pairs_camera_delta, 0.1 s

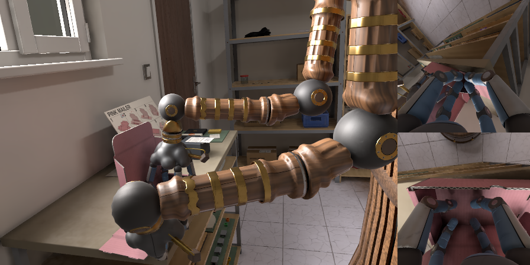R -89 196 979, -4 95 30, -91 8 -40, 51, tips 0 -35 179, 35 0 179, 0 36 179, -36 0 179. L -87 245 752, 5 44 90, 13 89 -44, 13, tips 0 16 179, 16 0 179, 0 -16 179, -15 0 178. Base. Camera 454, -8 -96 -25

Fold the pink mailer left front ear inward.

R: position x=+1 y=+8 z=+3 rotation rx=+0.3 ry=+0.0 rz=+0.5 grip=+7 thumb thumb_x=+0 thumb_y=-7 thumb_z=+3 index index_x=+6 index_y=+2 index_z=+3 middle middle_x=+0 middle_y=+0 middle_z=+0 ring ring_x=+0 ring_y=+0 ring_z=+0 | L: position x=-19 y=-1 z=+7 rotation rx=-3.5 ry=+4.5 rz=-0.3 grip=+1 thumb thumb_x=+0 thumb_y=+0 thumb_z=+0 index index_x=+1 index_y=+0 index_z=+1 middle middle_x=+0 middle_y=+0 middle_z=+0 ring ring_x=-1 ring_y=+0 ring_z=+0 | base forward=+0 left=+0 turn_left=+0.0
